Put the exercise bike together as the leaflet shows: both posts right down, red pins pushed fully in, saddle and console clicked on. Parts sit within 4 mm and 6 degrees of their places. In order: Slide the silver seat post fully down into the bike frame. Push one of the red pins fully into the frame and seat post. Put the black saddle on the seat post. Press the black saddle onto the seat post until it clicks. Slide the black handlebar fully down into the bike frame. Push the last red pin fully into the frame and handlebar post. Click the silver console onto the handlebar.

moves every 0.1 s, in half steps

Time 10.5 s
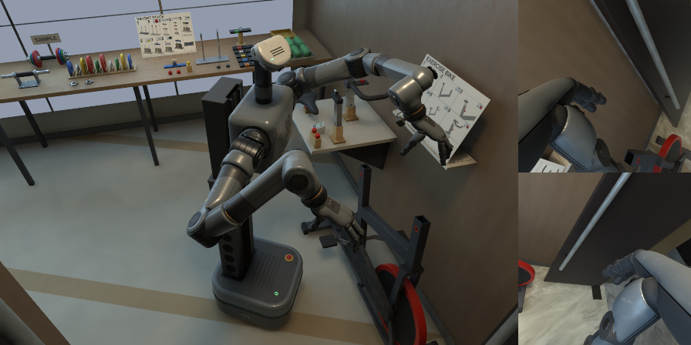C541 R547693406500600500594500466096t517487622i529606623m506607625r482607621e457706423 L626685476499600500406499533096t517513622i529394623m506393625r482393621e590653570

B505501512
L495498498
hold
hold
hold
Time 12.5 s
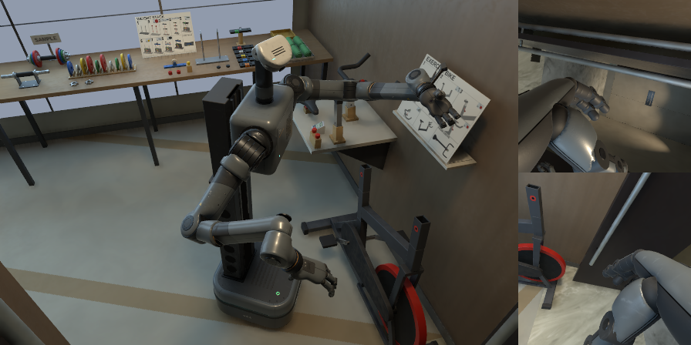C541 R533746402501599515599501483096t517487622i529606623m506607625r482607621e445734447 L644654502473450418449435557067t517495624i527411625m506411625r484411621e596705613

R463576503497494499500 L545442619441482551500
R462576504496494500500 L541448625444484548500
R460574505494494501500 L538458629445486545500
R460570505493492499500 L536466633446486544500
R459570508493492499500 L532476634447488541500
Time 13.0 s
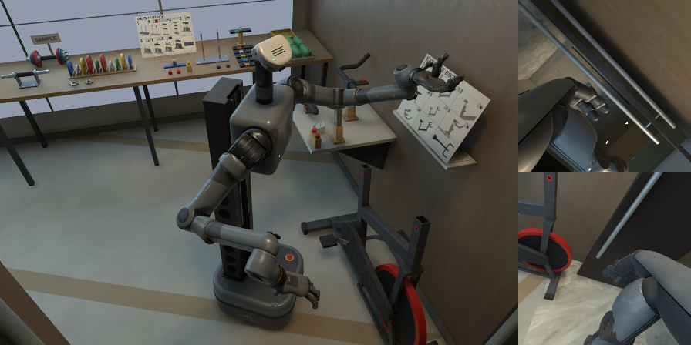C541 R522766404501600510599500490096t517487622i529606623m506607625r482607621e438738461 L657641538515413453465451580068t517495624i527411625m506411625r484411621e585721623

R460566510491494500500 L527482637448488539500
R463556511491494500500 L523492639448490539500
R466546509491494500500 L522498640448490539500
R474534507492494502500 L517508640449490536500
R482524505492494502500 L514516642449490536500
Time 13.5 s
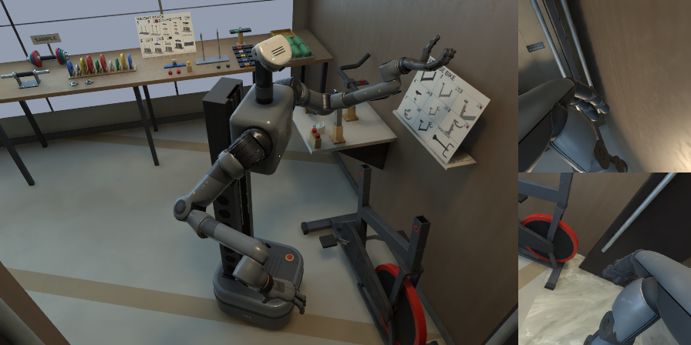C541 R513780406500600502600500496096t517487622i529606623m506607625r482607621e434739472 L664641578550413499469481593068t517495624i527411625m506411625r484411621e573732630

R492512502 L508524640449490536500
L503530639448490534500
L498540634448490534500
L493546633448490534500
L487554629448490534500e446520517
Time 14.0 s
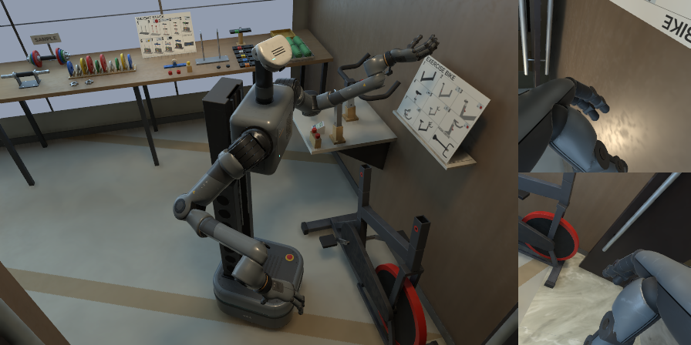C541 R513781406500600500600500496096t517487622i529606623m506607625r482607621e433738473 L665652617573444540462515591068t517495624i527411625m506411625r484411621e558738638

L483562626445490533500e445518515
L478570622445488533500e443514516
L474576618446488535500e442510519
L466582611446488535500e441508517
L460586605444486536500e442504515
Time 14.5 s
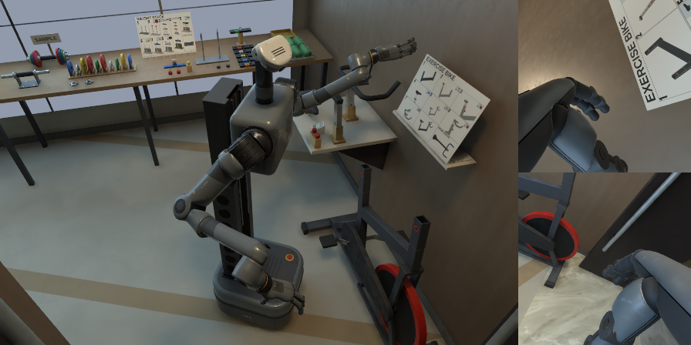C541 R513781406500600500600500496096t517487622i529606623m506607625r482607621e433739473 L658675650578497563444542571068t517495624i527411625m506411625r484411621e542741643

L456590598444484536500e445502511
L451596591444484536500
R500500500 L444600583444482536500
L439600577446480535500
L433600569444480536500
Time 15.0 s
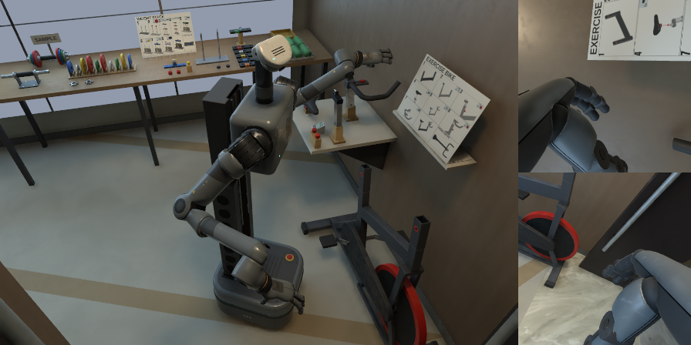C541 R513780406500600500600500496096t517487622i529606623m506607625r482607621e433738473 L643704674558555560419547536068t517495624i527411625m506411625r484411621e527742646

L427602563444478539500
L419600556444478539500
L414598552442476540500
L411590542444474539500
L410582536446476535500
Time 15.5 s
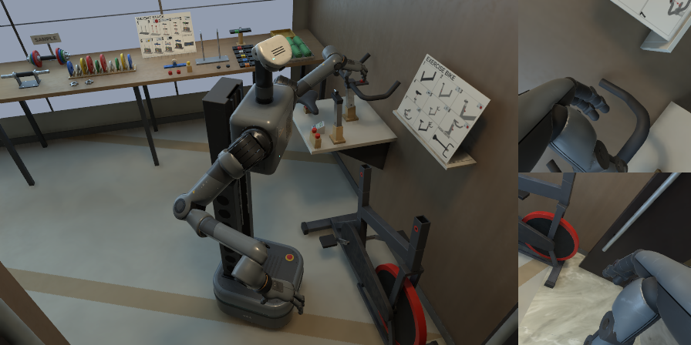C541 R513780406500600500600500496096t517487622i529606623m506607625r482607621e433738473 L618732687520594527403522495068t517495624i527411625m506411625r484411621e517741646

L417568528451478532500
L431552518458480527500
L445536511468484521500
L461526507478490514500
L480514504489494508500
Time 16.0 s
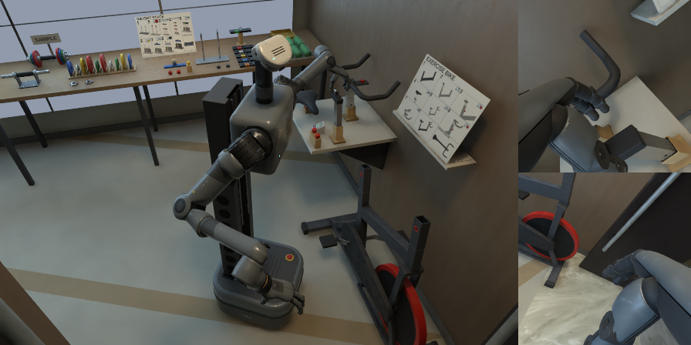C541 R513780406500600500600500496096t517487622i529606623m506607625r482607621e433738473 L602744690499600497403499478068t517495624i527411625m506411625r484411621e513740646

hold
hold
hold
hold
L503512496500502500500t500499500i500501500m500503500r500503500
L504528495t500497500i500504500m500505500r500505500
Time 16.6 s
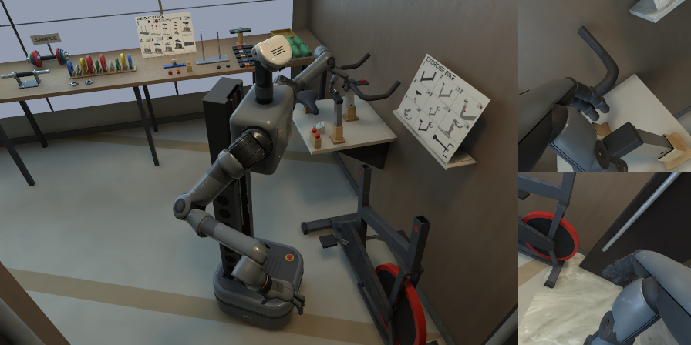C541 R513780406500600500600500496096t517487622i529606623m506607625r482607621e433738473 L602746689498600496402498478066t517495624i527412625m506412625r484412621e513740646

L504538495501502497500
L503544494i500504500m500505500r500505500
L503540496t500498500i500504500m500505500r500505500
L502534499t500497500i500504500m500505500r500505500
L500526500i500504500m500506500r500505500
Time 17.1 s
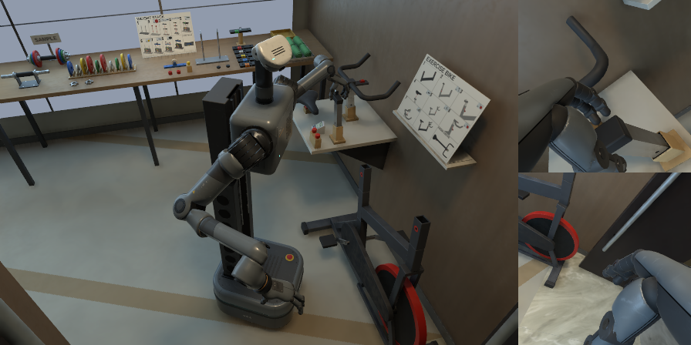C541 R513780406500600500600500496096t517487622i529606623m506607625r482607621e433738473 L603756689499600497402499478056t517491624i527418625m506420625r484420621e511744642

L499518498t500497500i500504500m500506500r500505500
L499508498t500497500i500505500m500506500r500505500
Lt500497500i500505500m500506500r500505500
Lt499496500i499506500m500500499r500505500
Lt499496500i499506500r500505500
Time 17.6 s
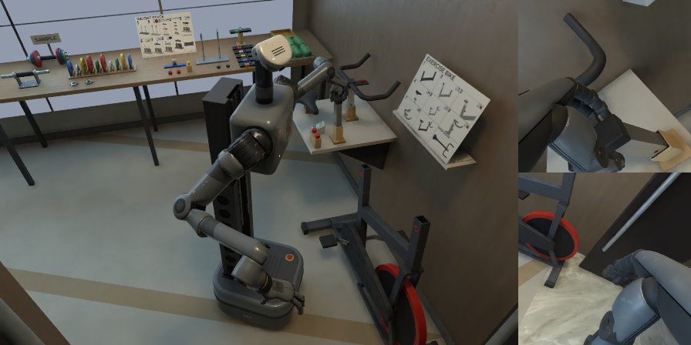C541 R513781406500600500600500496096t517487622i529606623m506607625r482607621e433738473 L603758689499600497402499479044t517487624i526425625m506426625r485427621e511744641

Lt500496500i499506500r500505500
L500500500t500495500i499506500m500499500r500500499
Lt500494499i500501499r500499500
Lt500494499
Lt500494499
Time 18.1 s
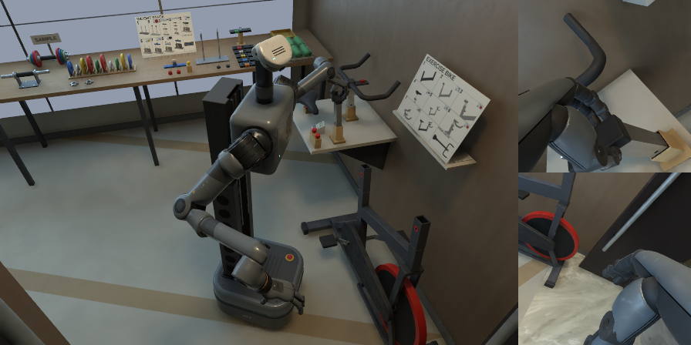C541 R513781406500600500600500496096t517487622i529606623m506607625r482607621e433738473 L603758689499600497402499479036t517479623i526428624m506424624r485428621e511744641

Lt500496500
Lt501492499i500504500m500502500r500502500
Lt503472492i499516496m500509498r500505499
Lt506455479i498528490m500514495r501508498
Lt507451474i497532488m500515495r501510497
L500498500t507451473i497533487m500516495
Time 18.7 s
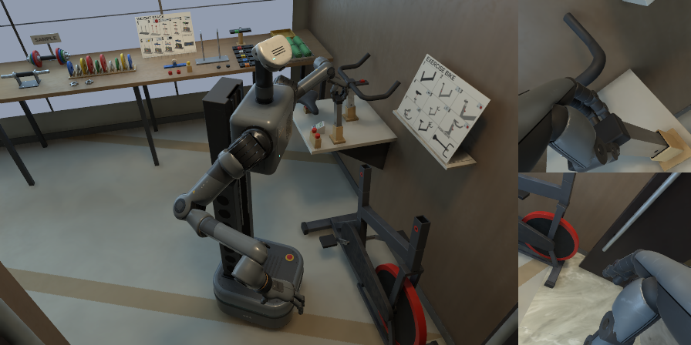C541 R513780406500600500600500496096t517487622i529606623m506607625r482607621e433738473 L603758689499600497402499479029t517474623i526429624m506428624r485428621e511745641

L499490503
L498480505
L497466508
L497454511
L496438514
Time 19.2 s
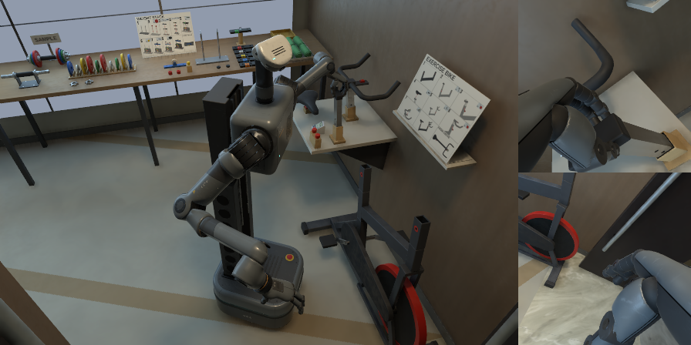C541 R513780406500600500600500496096t517487622i529606623m506607625r482607621e433738473 L602751691499600496402498479029t517474623i526429624m506428624r485428621e512742644

L496432514
L496436514
L496444514
L497454511
L497464506
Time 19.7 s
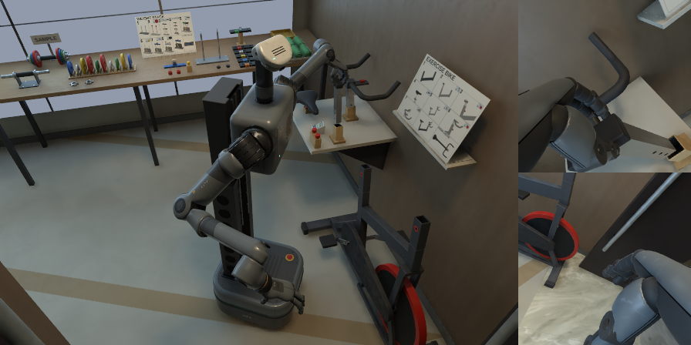C541 R513780406500600500600500496096t517487622i529606623m506607625r482607621e433738473 L601737694499600497402499479029t517474623i526429625m506428624r485429621e515736650

L499478503
hold
L499496498
hold
hold
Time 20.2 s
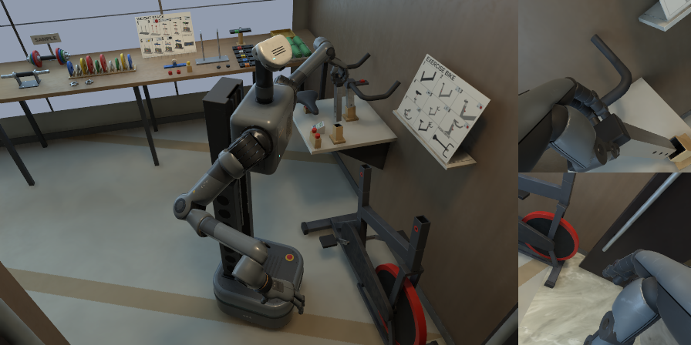C541 R513780406500600500600500496096t517487622i529606623m506607625r482607621e433738473 L601735695499600497402499479029t517474623i526429625m506428624r485429621e516735651

hold
hold
L498494496
hold
hold
hold
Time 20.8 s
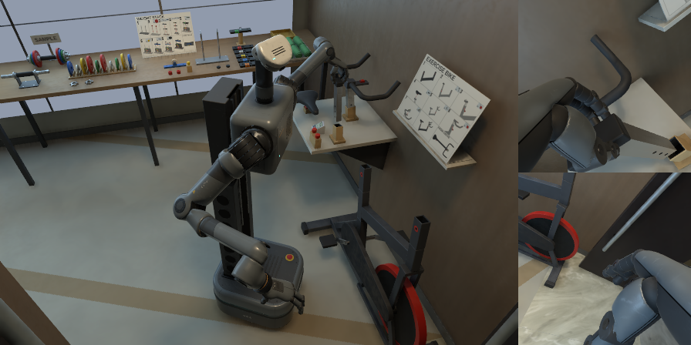C541 R513780406500600500600500496096t517487622i529606623m506607625r482607621e433738473 L601735694499600497402499479029t517474623i526429625m506428624r485429621e516735651

L506482490
L516470474
L530476446498500501500
L541490420499500503500
L552504401500500504500
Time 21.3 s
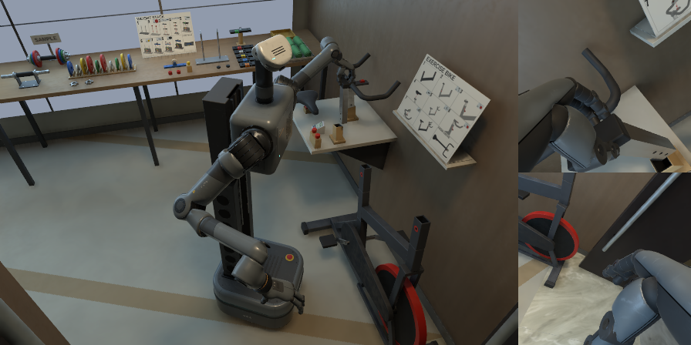C541 R513780406500600500600500496096t517487622i529606623m506607625r482607621e433738473 L609732681498600497402497479029t517474623i526429625m506428624r485429621e519735651

L553512391497500504500
L553518386497500504500
L550520385
L545522388498500501500
L542526387
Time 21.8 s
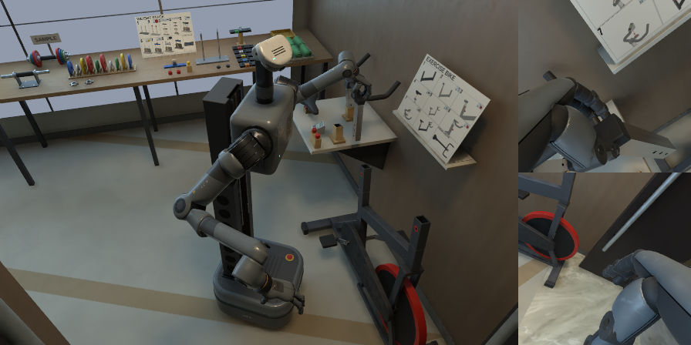C541 R513780406500600500600500496096t517487622i529606623m506607625r482607621e433738473 L622739649494600496403494478029t517474623i526429625m506428624r485429621e525739648

L537532390497502499500
L531534400496502497500
L522536416497500495500
L512536437497500495500
L505536459498502496500
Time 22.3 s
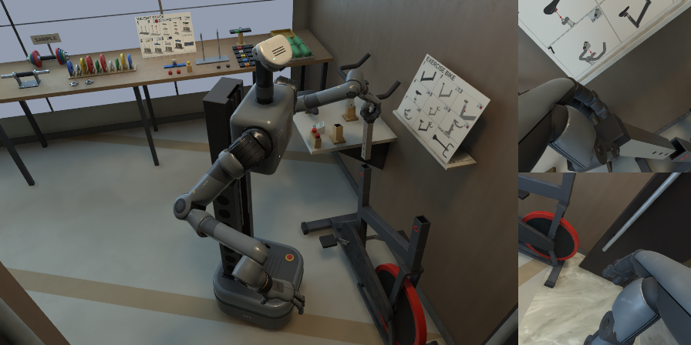C541 R513781406500600500600500496096t517487622i529606623m506607625r482607621e433738473 L629750626497600494402496479029t517474623i526429625m506428624r485429621e529743644

L502530478498502496500
L501516493
Lt508451472i497533486r500508498
hold
L497494499
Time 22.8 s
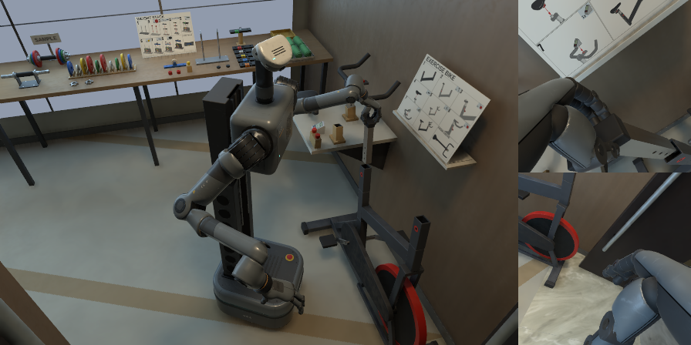C541 R513780406500600500600500496096t517487622i529606623m506607625r482607621e433738473 L629753625498600494402497480029t517474623i526429624m506428624r485428621e527744643

L497496499
L496500497
L496504497
L496506497
L496506497
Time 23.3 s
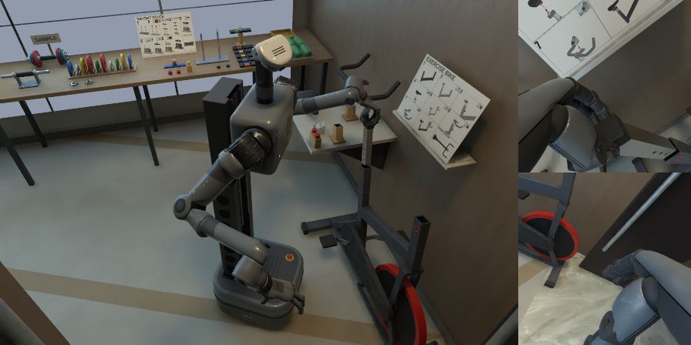C541 R513780406500600500600500496096t517487622i529606623m506607625r482607621e433738473 L629755624498600494402497480029t517474623i526429625m506428624r485428621e526745642

L494506497
L496506497
L498506496
L500506496
L500508496
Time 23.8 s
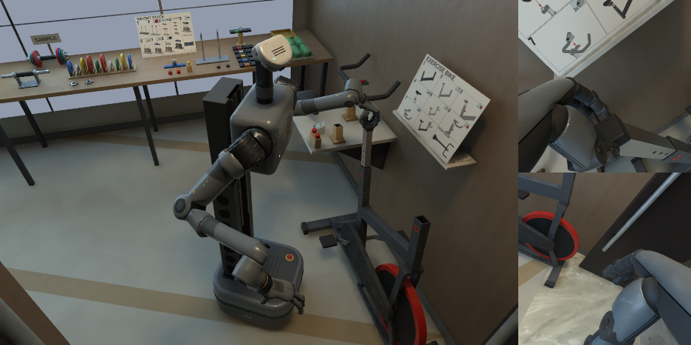C541 R513780406500600500600500496096t517487622i529606623m506607625r482607621e433738473 L628758623498600494402497480029t517474623i526429625m506428624r485428621e525745642

L499508498
L499506498501500497500
L500506496
L500506496500500500500
hold
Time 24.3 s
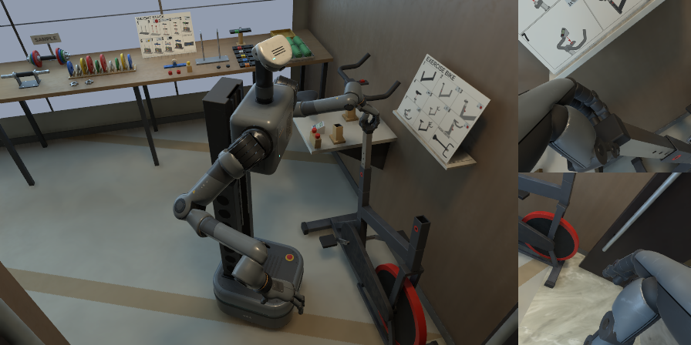C541 R513780406500600500600500496096t517487622i529606623m506607625r482607621e433738473 L629761623499600494402497480029t517474623i526429624m506428624r485428621e524746641

hold
hold
L497496499i497532488
L500510496
L501530493497500499500
L502552487
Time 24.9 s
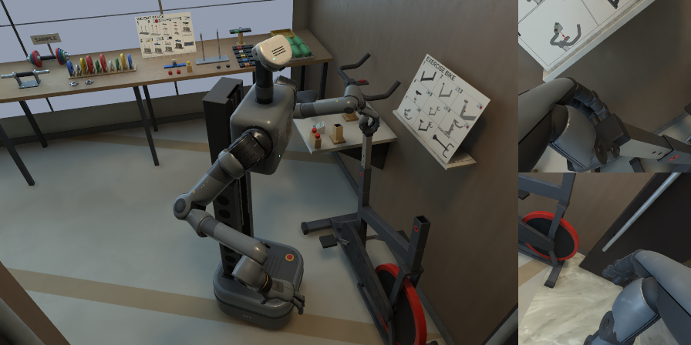C541 R513780406500600500600500496096t517487622i529606623m506607625r482607621e433738473 L629766622499600493402498480029t517474623i526429625m506428624r485428621e523747640

L504570482
L502576478
L502574478
L502562483
L501548486
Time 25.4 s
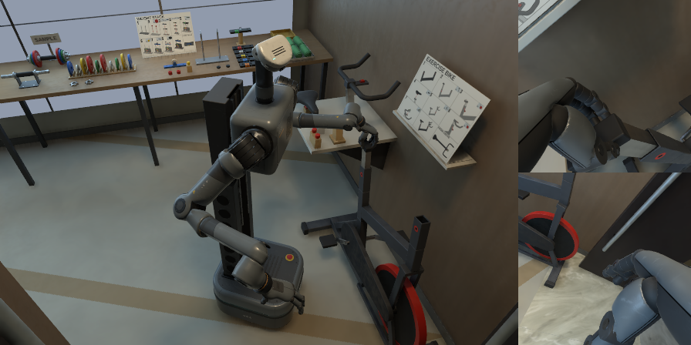C541 R513780406500600500600500496096t517487622i529606623m506607625r482607621e433738473 L630786617499600494402498480029t517474623i526429625m506428624r485428621e519751634

L502534490
L501522493
L500510496
hold
hold
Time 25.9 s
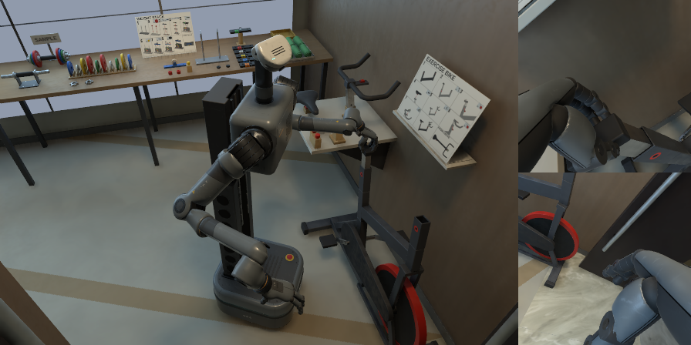C541 R513780406500600500600500496096t517487622i529606623m506607625r482607621e433738473 L630790616499600494402498480029t517474623i526429625m506428624r485428621e519752633

L499502498
L499504498t506456478i498528490m500513496r500506499
L499502498t502480494i499512497m500506498r500503500
L499500498t500501500i500499500m500499500r500499500
L499498498t500501500i500499500
L499496498t500501500i500498500m500498500r500498500
L498494501t500501500i500498500m500498500r500498500
L498492501t500504500i500496500m500496500r500496500
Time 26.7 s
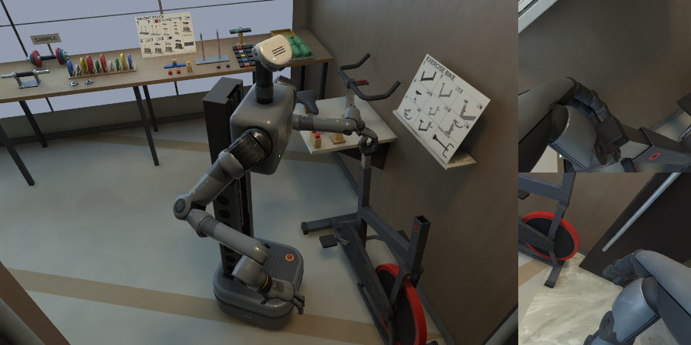C541 R513781406500600500600500496096t517487622i529606623m506607625r482607621e433738473 L630790615499600493402498480035t517477623i526425625m506425624r485426621e519752633

L498480501t501512500i501491500m500491500r499491500
L501464502t500514500i501489500m500488500r499488500
L503442505501502502500t500510500i501493500m500491500r499491500
L500422509501504502500i500498500m500497500r500497500
L492414531499514507500m500502500r500501500
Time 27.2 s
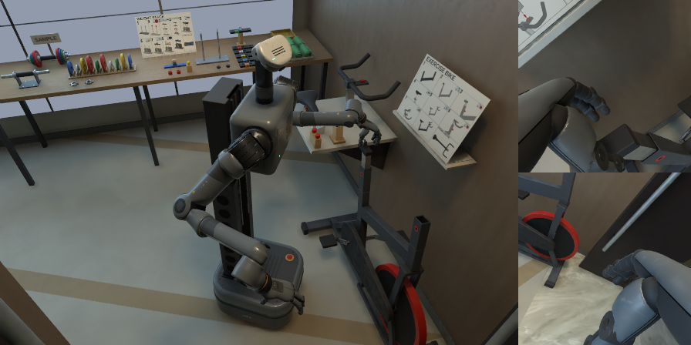C541 R513781406500600500600500496096t517487622i529606623m506607625r482607621e433738473 L630777616498600494402497481059t517490623i527415625m506414624r484414621e522750636

L482414561499528512500
L469430587499536512500
L454454597498536510500
L439474598497534508500
L427490593498534505500
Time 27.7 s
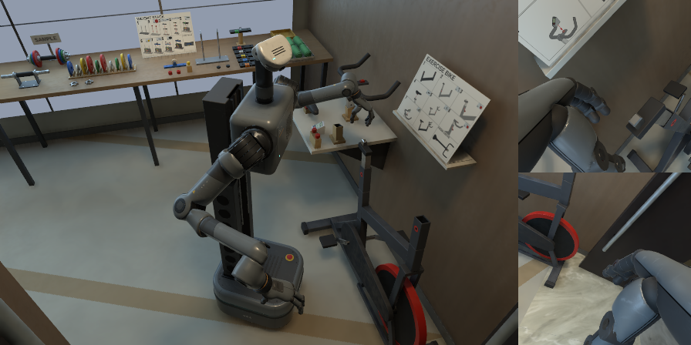C541 R513780406500600500600500496096t517487622i529606623m506607625r482607621e433738473 L619761639487599495401488512058t517491623i527416625m506416624r484415621e517739647

L417504582499534503500
L408516573500532500500
L401530561501528497500
L398540547502526495500
L400546533500524491500
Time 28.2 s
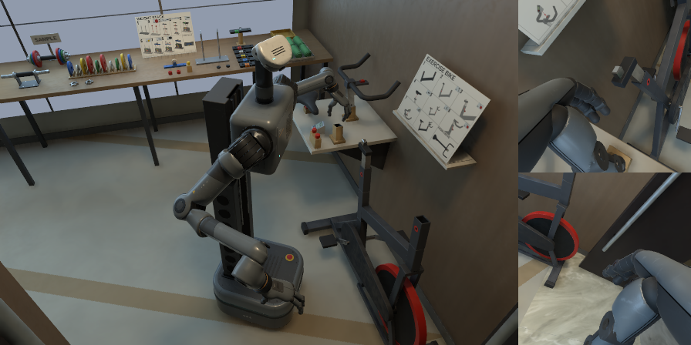C541 R513780406500600500600500496096t517487622i529606623m506607625r482607621e433738473 L594767658489599499409490539058t517491623i527416625m506416624r484415621e496736644

L406552523500522491500e427506448
L422552511502518490500e443508451
L441550504500514491500
L462544502501510493500
L481538499500508496500
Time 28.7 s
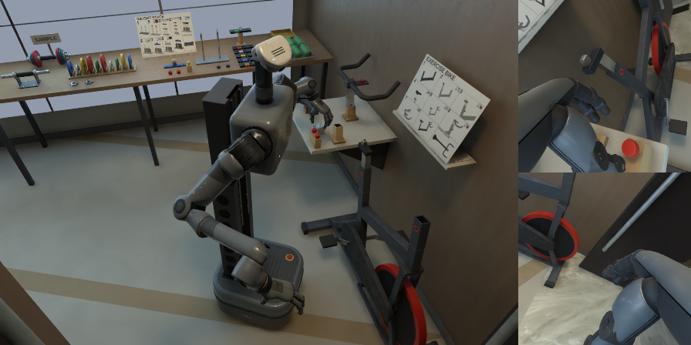C541 R513780406500600500600500496096t517487622i529606623m506607625r482607621e433739473 L575780661498600500415498553058t517491623i527416625m506416624r484416621e481737632

L492524497
L497508499499500498500
hold
hold
hold
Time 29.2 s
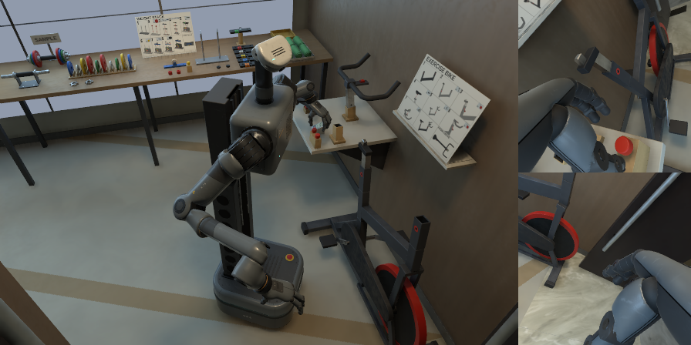C541 R513781406500600500600500496096t517487622i529606623m506607625r482607621e433739473 L574783661500600500416500554058t517491623i527416625m506416624r484416621e480738631

hold
L503500501
L504500503
L501500502
hold
hold
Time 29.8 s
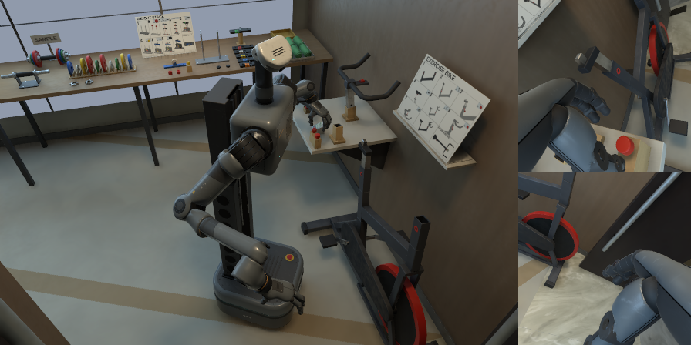C541 R513780406500600500600500496096t517487622i529606623m506607625r482607621e433739473 L574783661500600500416500554058t517491623i527416625m506416624r484416621e480738631

L499514503t500498500m500502500r500502500
L498530505500502500500t500494500i500504499m500505500r500505500
L498540505
L499544503t500495500i500504500m500505500r500505500
L498542501t500496500i500505500m500505500r500505500
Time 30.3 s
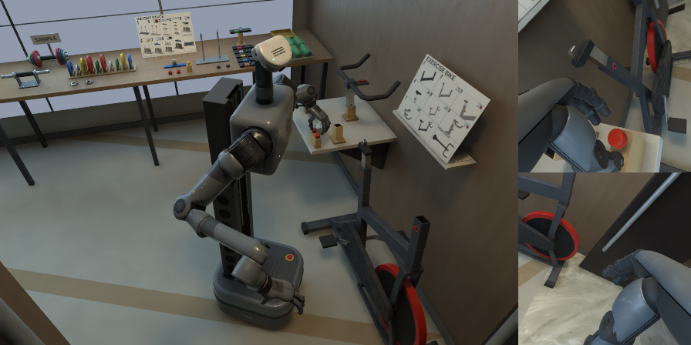C541 R513780406500600500600500496096t517487622i529606623m506607625r482607621e433739473 L574791662500600500417500555049t517486623i527419624m506421624r484420621e482740630

L500534500t500496500m500505500r500505500
L500526500i500505500m500505500r500505500
L500518500t500496500i500505500m500505500r500505500
L502508499t500496500m500505500r500505500
L500502500t500496500i500505500m500505500r500505500
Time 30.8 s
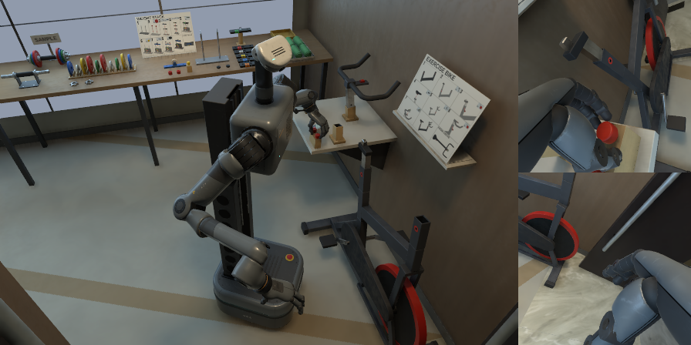C541 R513780406500600500600500496096t517487622i529606623m506607625r482607621e433739473 L574798662500600500416500555036t517480623i526427625m506429624r485428621e483741629

Lt500496500i500504500m500505500r500505500
Lt500496500i500504500m500505500r500505500
L500500500t500496500i500504500m500501500r500505500
Lt500496500i500504500m500499500r500505500
Lt500496500i500504500r500505500
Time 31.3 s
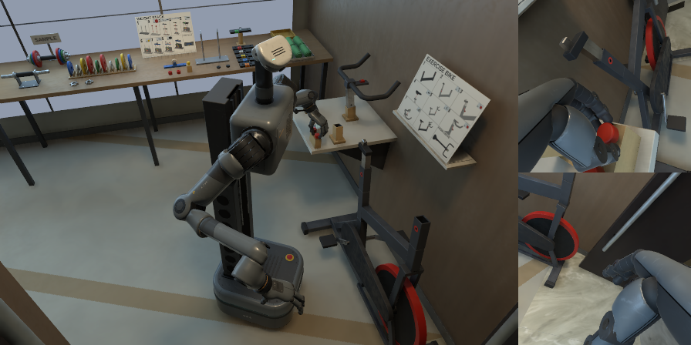C541 R513781406500600500600500496096t517487622i529606623m506607625r482607621e433739473 L574798662500600500416500555026t517475624i525432625m506433625r486436621e483741629

Lt500496500i500499500r500505500
Lt500496500i500499500r500505500
Lt500495500r500505500
Lt500497499i500503499m500501499r500498500
Lt501492498i499508499m500504499
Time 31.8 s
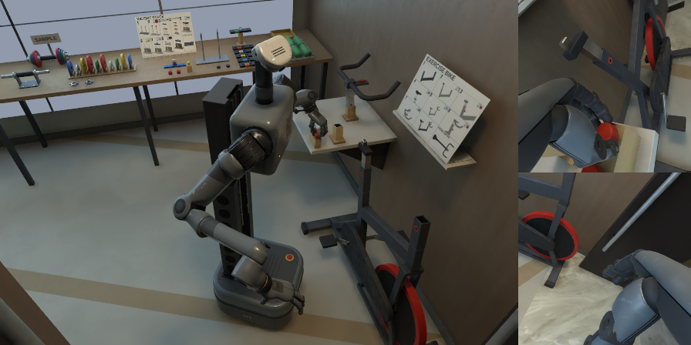C541 R513780406500600500600500496096t517487622i529606623m506607625r482607621e433739473 L574798662500600500416500555022t517470624i525432625m506431625r486442621e483741629

Lt502486495i499511497m500506498
Lt502483494i499511497
Lt502483495i499511497m500506499r500501500
Lm500506498r500501500
Li499512497
L500498500t502483495m500507498
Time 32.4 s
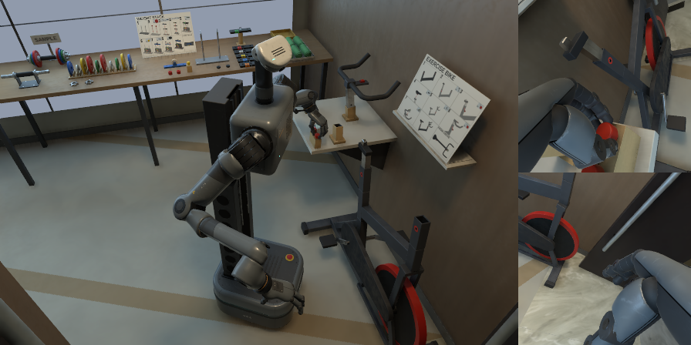C541 R513780406500600500600500496096t517487622i529606623m506607625r482607621e433739473 L574798662500600500416500555019t517469623i525433625m506433624r486439621e483741629

L500488500
L500476500t502482494
L500458500i499513496
L500444500
L498442501t503482494
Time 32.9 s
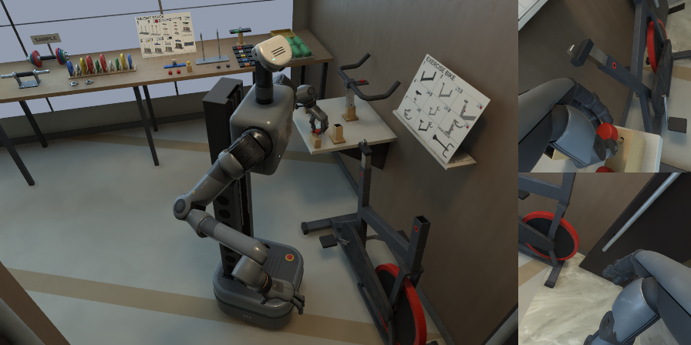C541 R513780406500600500600500496096t517487622i529606623m506607625r482607621e433739473 L574789662500600500416500555019t516469623i525434625m506433625r486439621e481739630

L498454501
L500476500
hold
L500500500
L500500500
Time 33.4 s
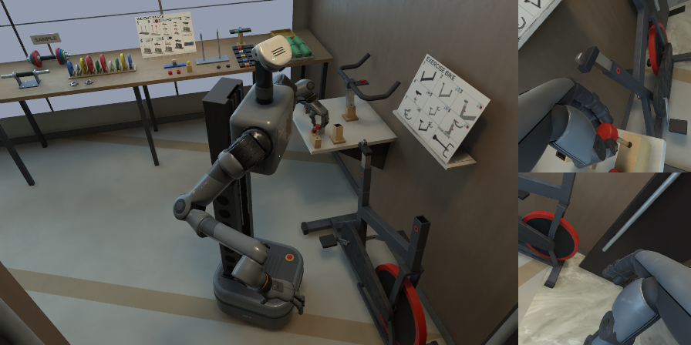C541 R513780406500600500600500496096t517487622i529606623m506607625r482607621e433739473 L574783662500600500417500555019t516469623i525434625m506433625r486439621e480737632

L502498499502500499500
L510490493507502496500
L523486483513504495500
L546502467520506492500
L566524449528510485500
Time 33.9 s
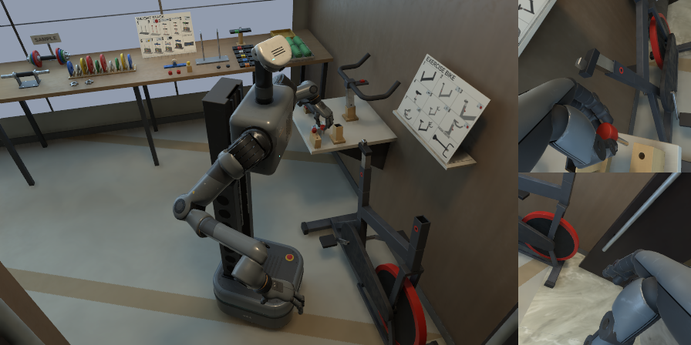C541 R513780406500600500600500496096t517487622i529606623m506607625r482607621e433739473 L581783657505599512419497558019t516469623i525434625m506433625r486439621e481738631

L576544435532514479500e518538461
L576556426533516476500
L569564421531516473500e505526459
L558568417532518470500e493510474
L544568420531520468500e488500486
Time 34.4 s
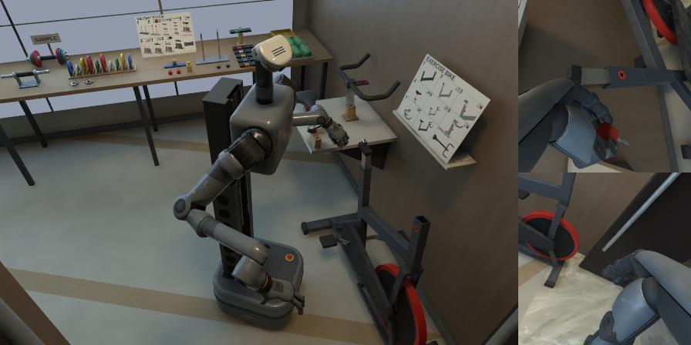C541 R513781406500600500600500496096t517487622i529606623m506607625r482607621e433738473 L600799638532587538428497569019t516469623i525434625m506433625r486439621e484746621

L532564424530522466500e488498486
L520562426529522465500e487504471
L510558429526522464500e489510458
L503556433524524465500
L497550438524524465500
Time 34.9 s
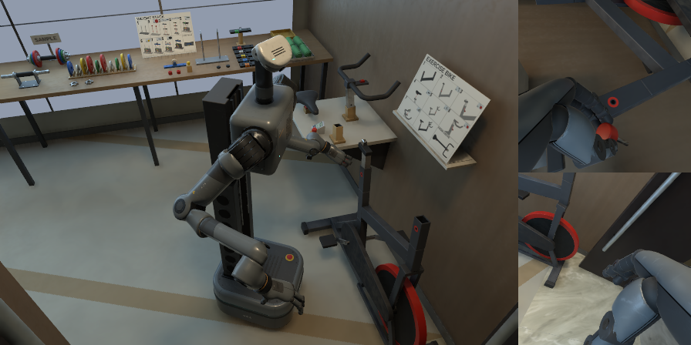C541 R513781406500600500600500496096t517487622i529606623m506607625r482607621e433738473 L606814619566560546443499582019t516469623i525434625m506433625r486439621e481747614

L489546445523524466500
L485540449523524466500
L483534455520524465500
L485530458520526465500t504482494m500507497
L485524467519526467500
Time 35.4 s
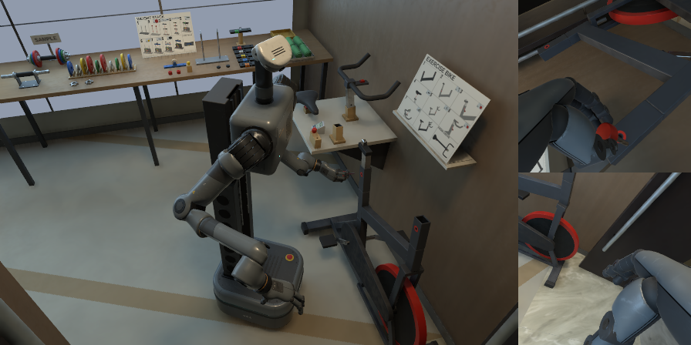C541 R513781406500600500600500496096t517487622i529606623m506607625r482607621e433738473 L602822605590525536464497593019t517469623i525434625m506433625r486439621e483749615

L490520476517522468500
L499516485515520472500
L506510490513518477500
L510504497510512484500
L513502502505508488500
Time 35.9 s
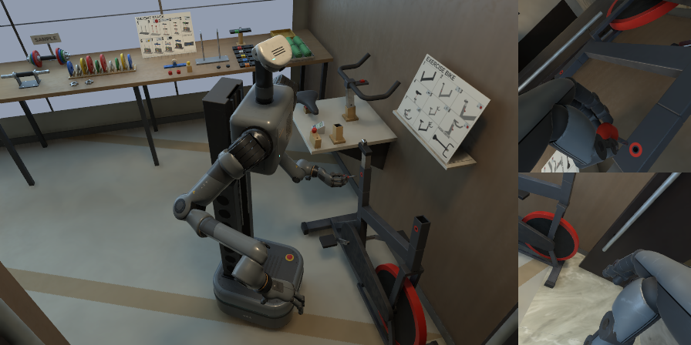C541 R513780406500600500600500496096t517487622i529606623m506607625r482607621e433738473 L603824602597500523478492597019t517469623i525434625m506433624r486439621e492752619

L510502502502504495500
hold
hold
hold
L501500502
L505500504500502500500
